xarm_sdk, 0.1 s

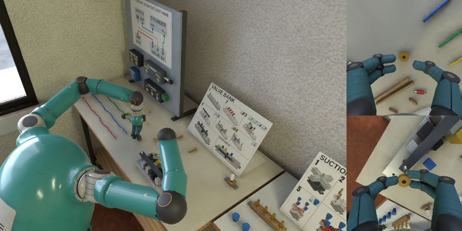R 345 -340 105, 2 -3 -100, 87 49 0, 17, tips 0 -19 130, 12 13 130, -12 17 131. L 509 13 42, 0 1 -100, 85 52 0, 32, tips 0 25 129, 12 -24 131, -12 -24 130. Base. Camera -255 -853 1048, 61 50 -61, 64 -77 1
right.set_servo_cartesian([344.9, -339.9, 105.0, 179.8, 2.0, 119.3])
right.set_gripper_position(115)
right.move_thumb(0.0, -19.4, 129.7)
right.move_index(11.5, 13.1, 130.2)
right.move_middle(-11.5, 16.6, 130.7)
left.set_servo_cartesian([508.6, 13.5, 41.6, 179.8, -0.8, 121.4])
left.set_gripper_position(215)
left.move_thumb(0.0, 25.2, 129.4)
left.move_index(11.5, -23.7, 130.6)
left.move_middle(-11.5, -23.8, 130.3)
base.move(0.0, 0.0, 0.0)

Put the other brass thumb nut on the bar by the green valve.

right.set_servo_cartesian([343.8, -335.1, 104.0, 179.9, 2.3, 118.7])
right.set_gripper_position(18)
right.move_thumb(0.0, -12.4, 126.6)
right.move_index(11.5, 8.8, 127.8)
right.move_middle(-11.5, 10.3, 127.7)
left.set_servo_cartesian([508.7, 13.6, 41.8, 179.8, -0.8, 121.4])
left.set_gripper_position(213)
left.move_thumb(0.0, 25.4, 129.5)
left.move_index(11.5, -23.8, 130.5)
left.move_middle(-11.5, -23.9, 130.2)
base.move(0.0, -0.2, 0.0)
